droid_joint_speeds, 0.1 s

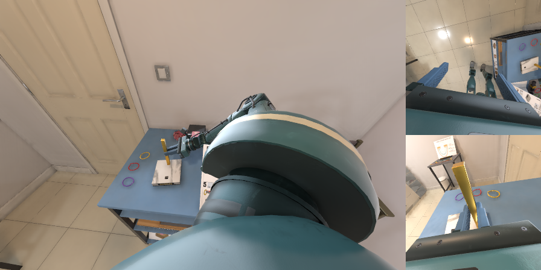R joints 51 76 -99 83 41 34 -151, 484 -399 123, 78 53 -34, 56 -83 0, 15. L joints 110 32 -80 68 99 -115 40, 527 218 500, 0 0 -100, 0 -100 0, 110. Torso joints 486. Base. Head -59 40. Camera 73 -73 644, 39 -66 -64, -86 -51 0

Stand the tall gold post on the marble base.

[-0.08, -0.07, 0.03, -0.06, 0.07, 0.03, -0.09, 1.00, 0.00, 0.00, 0.00, 0.00, 0.00, 0.00, 0.00, 0.00, 0.000, 0.000, 0.000, 0.00, 0.00, 0.00]
